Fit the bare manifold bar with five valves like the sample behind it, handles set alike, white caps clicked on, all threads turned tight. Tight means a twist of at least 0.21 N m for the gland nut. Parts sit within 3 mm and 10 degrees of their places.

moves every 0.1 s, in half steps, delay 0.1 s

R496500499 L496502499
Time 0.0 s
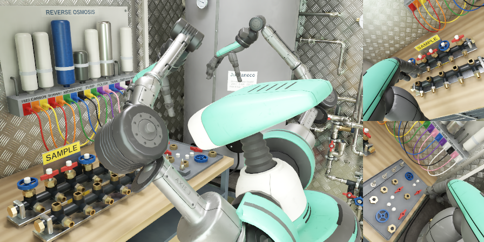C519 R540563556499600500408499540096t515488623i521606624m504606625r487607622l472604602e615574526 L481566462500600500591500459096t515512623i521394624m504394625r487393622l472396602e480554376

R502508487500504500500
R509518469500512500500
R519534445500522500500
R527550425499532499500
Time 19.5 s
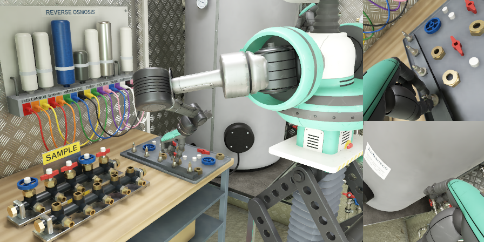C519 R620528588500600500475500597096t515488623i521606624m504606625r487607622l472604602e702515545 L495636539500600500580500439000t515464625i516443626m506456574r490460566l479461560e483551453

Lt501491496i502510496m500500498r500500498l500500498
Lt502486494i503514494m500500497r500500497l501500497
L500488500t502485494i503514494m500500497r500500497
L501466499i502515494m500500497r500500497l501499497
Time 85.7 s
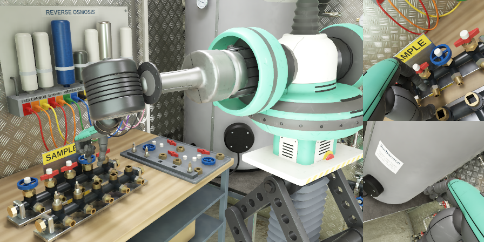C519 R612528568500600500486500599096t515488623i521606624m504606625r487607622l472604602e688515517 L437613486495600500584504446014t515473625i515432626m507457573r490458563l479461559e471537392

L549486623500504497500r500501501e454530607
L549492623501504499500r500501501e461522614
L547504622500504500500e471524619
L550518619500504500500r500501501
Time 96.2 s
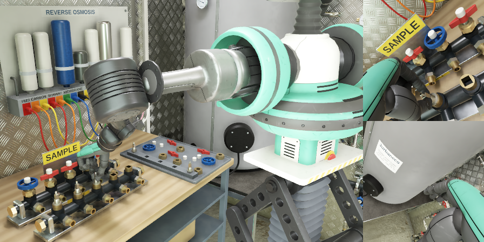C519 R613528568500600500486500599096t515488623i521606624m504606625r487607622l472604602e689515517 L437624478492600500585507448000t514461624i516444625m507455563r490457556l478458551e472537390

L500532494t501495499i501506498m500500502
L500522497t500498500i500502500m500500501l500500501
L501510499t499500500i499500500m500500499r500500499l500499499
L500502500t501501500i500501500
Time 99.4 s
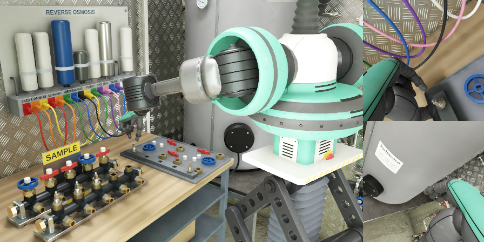C519 R612528568500600500486500599096t515488623i521606624m504606625r487607622l472604602e688515517 L452630572500600500579500439014t515473624i515432626m506457574r490459566l479461559e474558474

L500530500
L501528501
L500522500
L500512500
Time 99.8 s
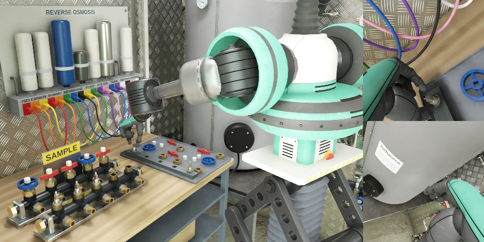C519 R612528568500600500486500599096t515488623i521606624m504606625r487607622l472604602e688515517 L453636572500600500580500440014t515473624i515432626m506457574r490459566l479461559e476561475

hold
hold
hold
Lt500495500i500507500
hold
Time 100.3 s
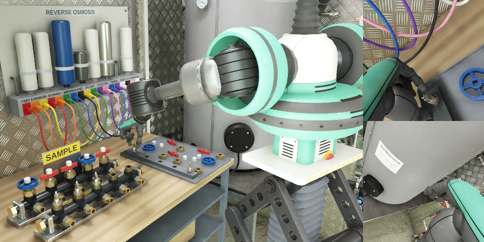C519 R612528568500600500486500599096t515488623i521606624m504606625r487607622l472604602e688515517 L453637572500600500580500440014t515473624i515432626m506457574r490459566l479461559e476562475

Li501507500
Lt500496500i501507500
Lt500496500i501507500
Lt500496500i501507499
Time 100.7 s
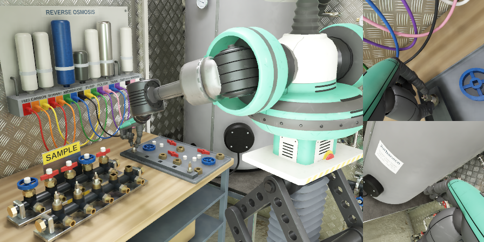C519 R612528568500600500486500599096t515488623i521606624m504606625r487607622l472604602e688515517 L452637572500600500580500440003t515467624i516442626m506457574r490459566l479461559e476562475

Lt500496500i501506499
Lt500498499
Lt501492497i501509497m500500498r500500498l500500499
Lt501487495i502514494m500500497r500500497l501500497
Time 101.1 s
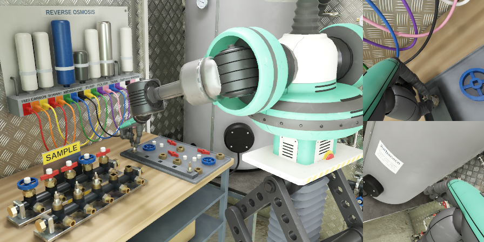C519 R612528568500600500486500599096t515488623i521606624m504606625r487607622l472604602e688515517 L452637572500600500580500440000t515466625i516446626m506457574r490459566l479461559e476562475

L500490500t502485495i503514494m500500497
L500470500i503514494m500500497r499500497l501500497e487480496
L500450492m500500497r499500497
L500442477m500500497r500500497l500500498
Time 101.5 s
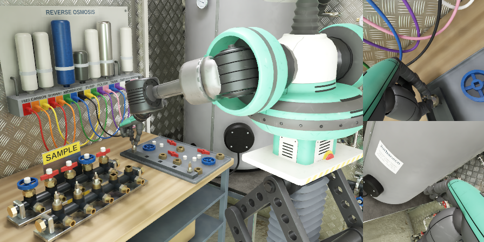C519 R612528568500600500486500599096t515488623i521606624m504606625r487607622l472604602e688515517 L452633572500600500580500440000t515465624i518447626m506456570r490460562l479461556e475560475

L498444449m500500497r500500497l500500498
L494448417
L489452392499498499500m500500497r500499497l500499498
L490454378e453468384
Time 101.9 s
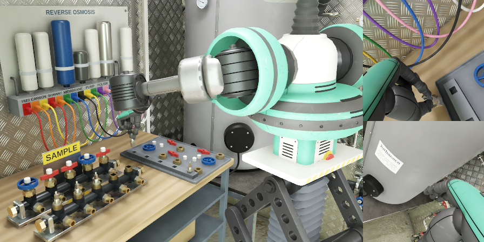C519 R612528568500600500486500599096t515488623i521606624m504606625r487607622l472604602e688515517 L452622560499600500580501440000t515465624i519447625m506456567r490460559l479461554e467555463

L491458374499498499500t503486496m500500497l500499498e464466378
L491462371e475468375
L491464371499498499500t504486495m500499498r500499499l500499499e488470374
L491470371e500470374
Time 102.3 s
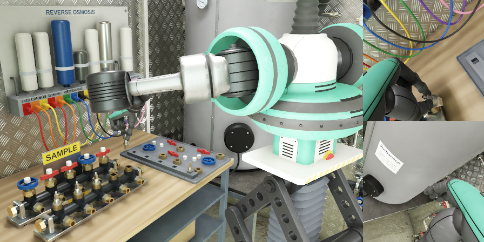C519 R612528568500600500486500599096t515488623i521606624m504606625r487607622l472604602e688515517 L450614534499600501581501441000t515464624i519447626m506456563r490459557l478459551e459549439

L491478371
L491492368499498499500r499499499l500499500
L490500373
L491502385
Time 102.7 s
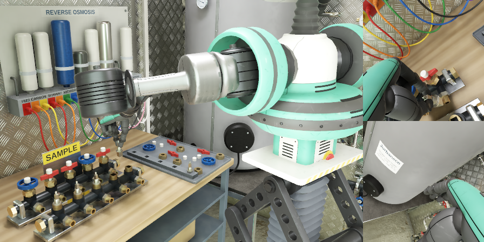C519 R612528568500600500486500599096t515488623i521606624m504606625r487607622l472604602e688515517 L448610508499600501582501442000t515464624i519447626m506455563r490458556l478458551e461543413

L494510414
L496524450
L497528480
L499516496499498499500
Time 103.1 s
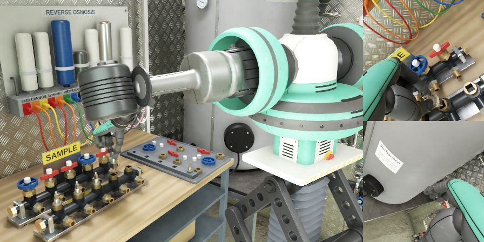C519 R612528568500600500486500599096t515488623i521606624m504606625r487607622l472604602e688515517 L447613493499600500581501442000t516464624i519447626m506455563r490457556l478458551e468539397

hold
L500498500t504486495
hold
hold
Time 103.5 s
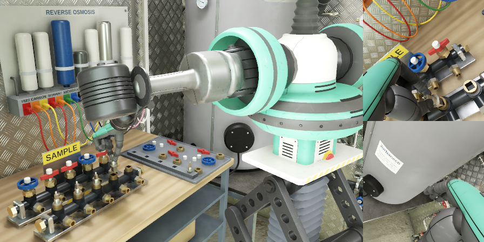C519 R612528568500600500486500599096t515488623i521606624m504606625r487607622l472604602e688515517 L447615493500600500582500443000t516464624i519447626m506455563r490457556l478458551e468539397

L500502500500492503500
L500504500503484506500
L501506499503478509500
L500504497501480507500
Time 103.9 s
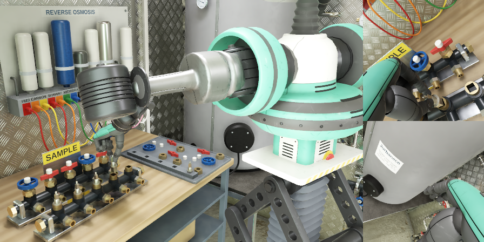C519 R612528568500600500486500599096t515488623i521606624m504606625r487607622l472604602e688515517 L447615493498600501586503449000t516464624i519447626m506455563r490457556l478458551e467539398

L500506500501486504500
L499510499
L499512499
L499508499
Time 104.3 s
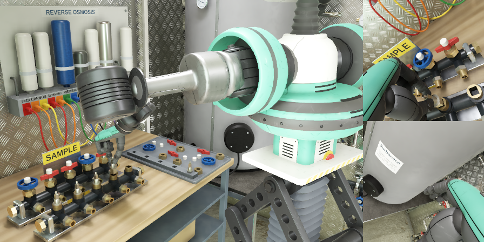C519 R612528568500600500486500599096t515488623i521606624m504606625r487607622l472604602e688515517 L446617492495600501590505456000t516464624i519447626m506455563r490457556l478458551e466541400

L497506500
L497506500t504486495
L500506500
L501506501
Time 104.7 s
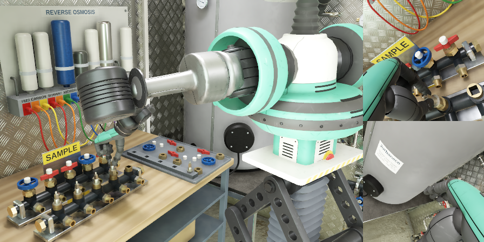C519 R612528568500600500486500599096t515488623i521606624m504606625r487607622l472604602e688515517 L446618492495600501590505456000t517464624i519447626m506455563r490457556l478458551e466541400

hold
hold
L500504497
hold
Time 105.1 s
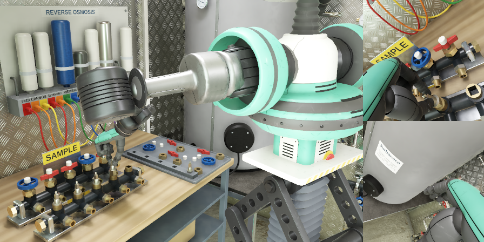C519 R612528568500600500486500599096t515488623i521606624m504606625r487607622l472604602e688515517 L446619493495600502590505456000t517464624i519446626m506455563r490457556l478458551e466541400

L500506497
L500510497
L500514497
L501518496
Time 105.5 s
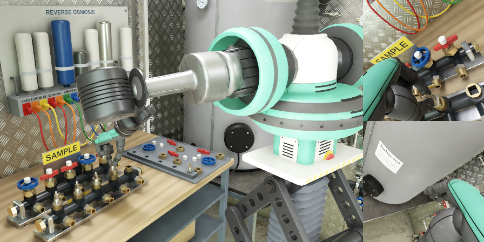C519 R612528568500600500486500599096t515488623i521606624m504606625r487607622l472604602e688515517 L446619493495600502590506456000t517463624i519446626m506455563r490457556l478458551e466541400

L500520494
L501522493
L501524493
L501528493
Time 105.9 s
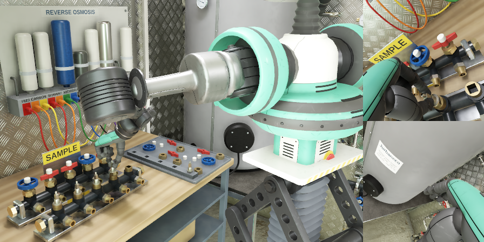C519 R612528568500600500486500599096t515488623i521606624m504606625r487607622l472604602e688515517 L446621492494600502590506456000t517463623i519446626m506455563r490457556l478458551e466542400

L501526493
L501522493
hold
L501516496t504488496
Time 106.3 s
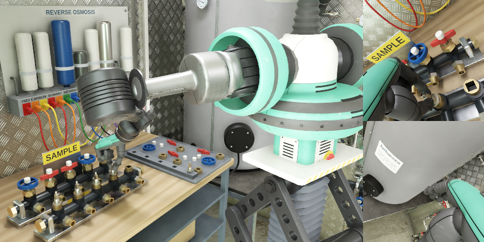C519 R612528568500600500486500599096t515488623i521606624m504606625r487607622l472604602e688515517 L446623492494600502590506456000t517463623i519446626m506455563r490457556l478458551e466542401

L501516496496500499500
hold
L500514494
L500514494499500499500t504485495i501517493
L500516494t504484494i501519492
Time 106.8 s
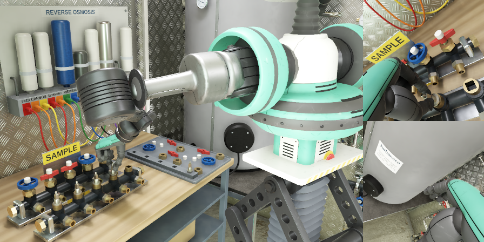C519 R612528568500600500486500599096t515488623i521606624m504606625r487607622l472604602e688515517 L446623492494600501589506456000t518463624i519446626m506455563r490457556l478458551e466542401

L501518496t503483494i500520491
L501518496i500520491
L500520494
L501520493t504483494i501519492
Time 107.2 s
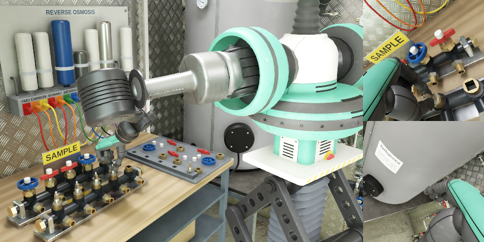C519 R612528568500600500486500599096t515488623i521606624m504606625r487607622l472604602e688515517 L446623492494600502589506456000t518464624i519447626m506455563r490457556l478458551e466542401

L501522490
hold
Lt500483494
L500522492
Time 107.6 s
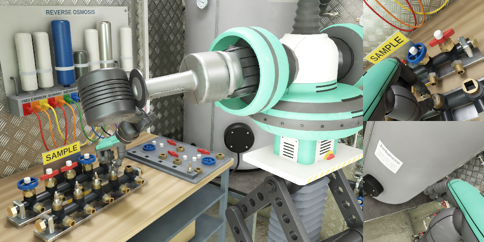C519 R612528568500600500486500599096t515488623i521606624m504606625r487607622l472604602e688515517 L447624492494600502589507456000t517463624i517446626m506455563r490457556l478458551e466542401

hold
Lt501487496i502515494
L499514493t500496499i500505498
L499508496t500501500i500499500
L500504497t500501500i500499500
L500498500t500502500i500499500
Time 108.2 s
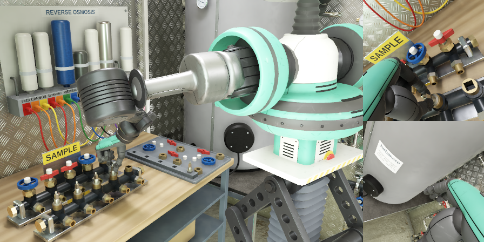C519 R612528568500600500486500599096t515488623i521606624m504606625r487607622l472604602e688515517 L447624492494600502589506456000t516464624i517445626m506455563r490457556l478458551e466542401

L504480501499500499500t500502500i500499500
L513460507t500506500i499494499m500500502r500501501l500501501
L537448520499504499500t500509500i499487498r501503503l500500503
L563452536500506497500t499507500i498489499m500501507r500502506l500501504
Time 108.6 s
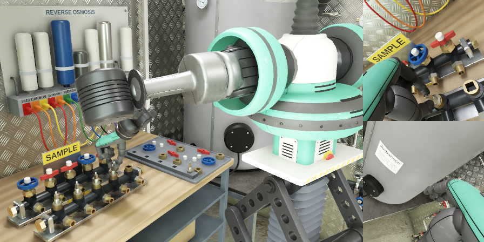C519 R612528568500600500486500599096t515488623i521606624m504606625r487607622l472604602e688515517 L447620492495600501590505456004t516468624i517442626m507455563r490458556l478458551e466542401

L590476552500508497500t499503500i499494500m500501504r500501504l501502505
L603502562499508499500i499500501m500500506r500500503e473526583
L611516564499510499500m500500505r500500502l500500502
L610514566499510499500m500500505r500500502l500500502
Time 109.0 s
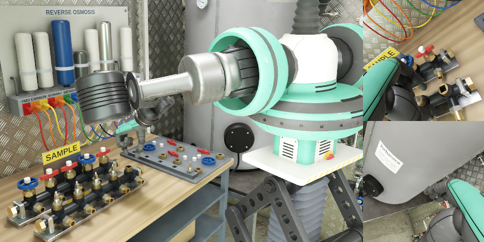C519 R612528568500600500486500599096t515488623i521606624m504606625r487607622l472604602e688515517 L464615502497600501587503452015t515474624i515431625m507456569r490460562l478460557e462545410

L613518563499510499500r500500502
L613518563499510499500r500500502e501544617
L611520562500510497500r500500502e512542617
L608524562500510497500r500500502l501500501e522542616
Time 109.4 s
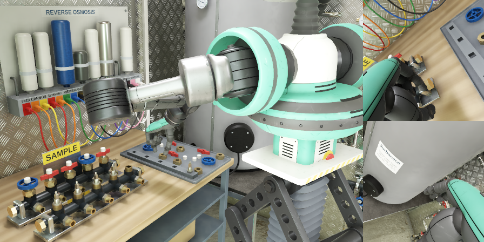C519 R612528568500600500486500599096t515488623i521606624m504606625r487607622l472604602e688515517 L487618515497600500584502446015t515474624i515432626m507457574r490460564l478460558e460553432

L599528557500508497500e529544601
L583528547500508497500l501501501e535538584
L552530530e525526551
L525534512
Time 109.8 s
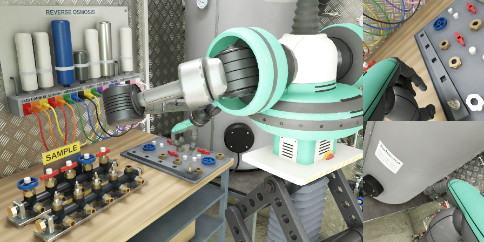C519 R612528568500600500486500599096t515488623i521606624m504606625r487607622l472604602e688515517 L507623527499600500581501441015t515474624i515432626m507457574r490460566l479461560e465561453

L506524503
hold
hold
hold
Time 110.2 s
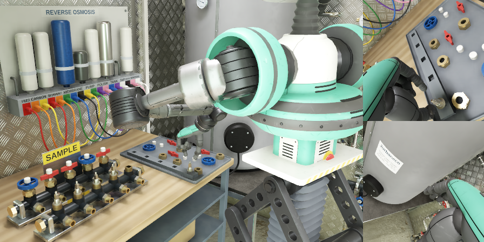C519 R612528568500600500486500599096t515488623i521606624m504606625r487607622l472604602e688515517 L510628528500600500580500440015t515474624i515432626m507457574r490460566l479461560e467564457

L500518497
L499538496500502500500
L497544497
L497534500
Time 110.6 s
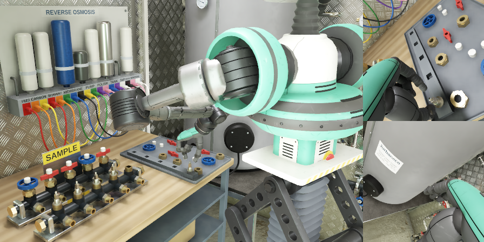C519 R612528568500600500486500599096t515488623i521606624m504606625r487607622l472604602e688515517 L510631528500600500580500440015t515474624i515432626m507457574r490460566l479461560e468566456

L500518500
hold
hold
hold
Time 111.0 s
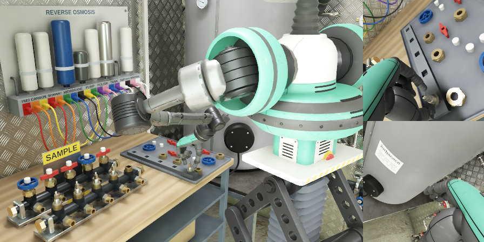C519 R612528568500600500486500599096t515488623i521606624m504606625r487607622l472604602e688515517 L510636528500600500580500439015t515474624i515432626m507457574r490460566l479461560e469567456

hold
L500500500t500496501i501506500
hold
Lt500496500i501507500
Lt500495500i500506500
Lt500495500i500506500
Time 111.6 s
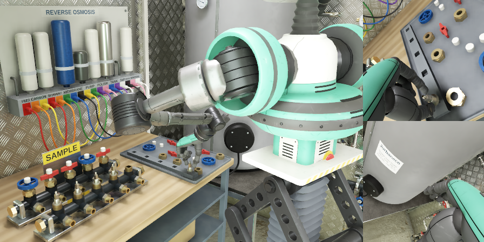C519 R612528568500600500486500599096t515488623i521606624m504606625r487607622l472604602e688515517 L510636528500600500580500439008t515470625i516438626m507457574r490460566l479461560e469567456

Lt500495500i501507500
Lt500495500i501507500
Lt500494500i501506499
L500488500t500495499i501506498
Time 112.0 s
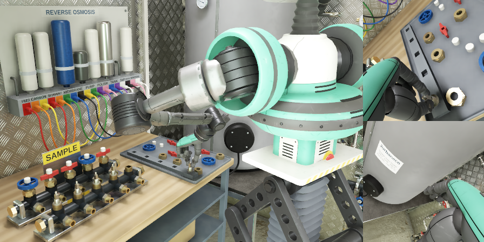C519 R612528568500600500486500599096t515488623i521606624m504606625r487607622l472604602e688515517 L510636528500600500580500439000t515465625i516445627m507457574r490460566l479461560e469567456

L500468500t501490496i502510496m500500498r500499498l500500498
L490450496t501484493i502514494m500500497r500500497e486474494
L475442491t502482493i502512495m500500497r500500497l501500497e478464480
L448442478499498499500t503483494i502510495m500500497r500500497e471456453
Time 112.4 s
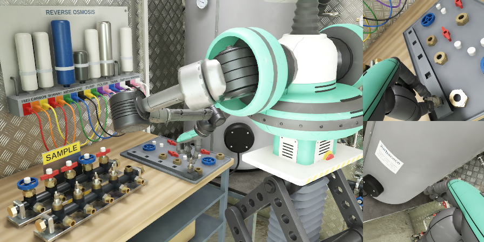C519 R612528568500600500486500599096t515488623i521606624m504606625r487607622l472604602e688515517 L509631528500600500579501439000t515467625i517450625m507456572r490460564l479461558e467565455

L417442467i502510496m500500497r500500497l501499497e464450421
L393444460500498500500m500500497r500500497e465444396
L382450454500496500500e474444385
L377456452m500500497r500500497l500500498e487444384
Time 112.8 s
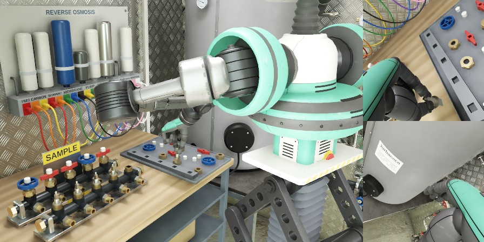C519 R612528568500600500486500599096t515488623i521606624m504606625r487607622l472604602e688515517 L494619522500600500580500440000t514467625i518450625m507456568r490460561l479460555e461555441

L377466450
L382474454500498500500i501509496m500500497r500499497l500500498
L390482457500496500500
L414498467
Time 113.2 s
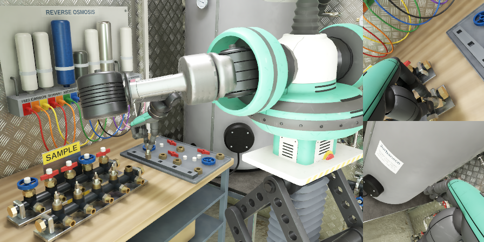C519 R612528568500600500486500599096t515488623i521606624m504606625r487607622l472604602e688515517 L469612512500600500581500441000t514467625i518450625m507456565r490460558l479460553e460546418

L448516478t504482495i501509496m500499498r499499499l500499499
L477524491
hold
Lt504482494r500498499l500499499
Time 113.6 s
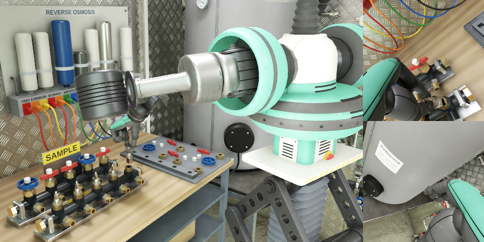C519 R612528568500600500486500599096t515488623i521606624m504606625r487607622l472604602e688515517 L457614507500600500582500442000t515467625i517450625m507455563r490459557l479459551e462544410

hold
hold
L500502500500494500500
L499504501499486499500
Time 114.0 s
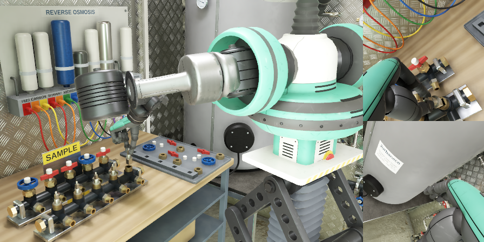C519 R612528568500600500486500599096t515488623i521606624m504606625r487607622l472604602e688515517 L457614507500600500582500443000t516467625i517450625m507455562r490457556l478458551e462544411

L497504503499482499500
L496504504499484499500
L497508503497490500500
L500510500
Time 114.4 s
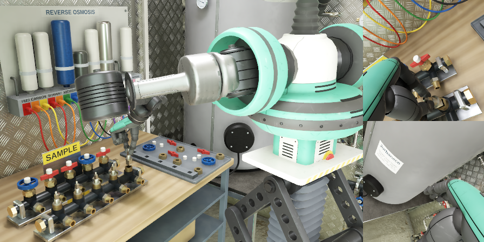C519 R612528568500600500486500599096t515488623i521606624m504606625r487607622l472604602e688515517 L456615507501600499587499451000t516467625i517450625m507455562r490457556l478458551e461545414

L500510500
L497508497
L496506499
L497506500
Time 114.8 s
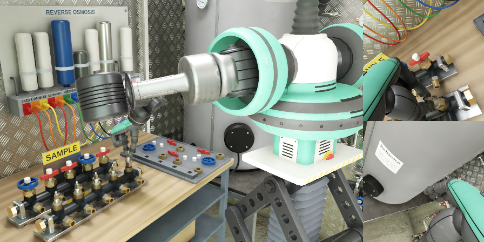C519 R612528568500600500486500599096t515488623i521606624m504606625r487607622l472604602e688515517 L456617508501600498588498453000t516467625i517450625m507455562r490457556l478458551e461546415

L500506500
L500508500
hold
Li501508497
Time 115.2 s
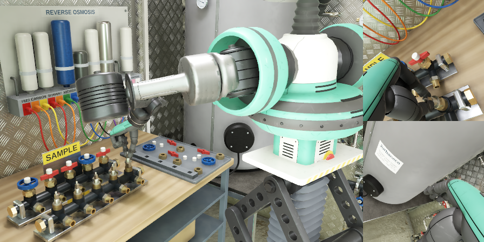C519 R612528568500600500486500599096t515488623i521606624m504606625r487607622l472604602e688515517 L456618507501600498588499453000t516467625i517450625m507455562r490457556l478458551e461546415

L501506499
hold
L501508499
L500512497
L500516497
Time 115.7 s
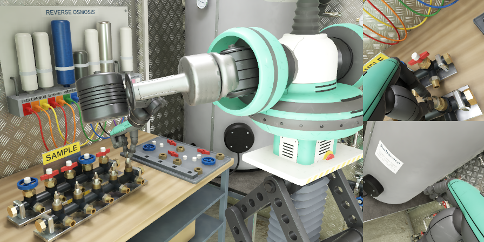C519 R612528568500600500486500599096t515488623i521606624m504606625r487607622l472604602e688515517 L456618508500600498588499453000t516467625i517450625m507455562r490457556l478458551e461546415

L501520496
L503522494
L501524493
L501526493
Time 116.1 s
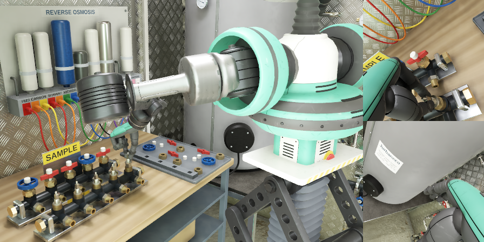C519 R612528568500600500486500599096t515488623i521606624m504606625r487607622l472604602e688515517 L456620507500600499588499453000t516467625i517450625m507455562r490457556l478458551e461547415

L501526493
L501530493t500483494i502512494
hold
L500530494
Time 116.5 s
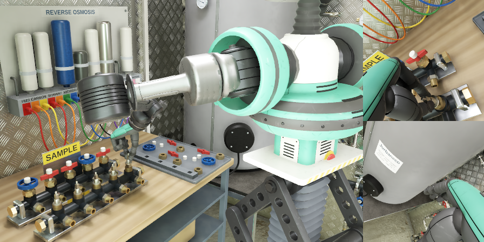C519 R613528568500600500486500599096t515488623i521606624m504606625r487607622l472604602e688515517 L456621507500600499588500453000t515468625i517450625m507455562r490457556l478458551e461547415

L500526494497500497500
Lt501485496i502512495
Lt501491498i501507497m500500501r500500501l500500501
L503524492i501506497m500500503r500501503l501501502
